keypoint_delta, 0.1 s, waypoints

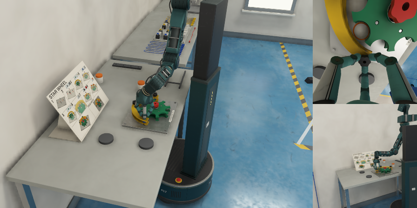R -44 976 1339, 0 100 0, 88 1 -47, 22, tips 0 -20 152, 16 9 152, -17 10 152. Base. Camera 1053, 1 56 83, 100 -2 0

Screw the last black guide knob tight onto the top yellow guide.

R507497496496499501506499498t500499500i503501500m497501500 B500500500
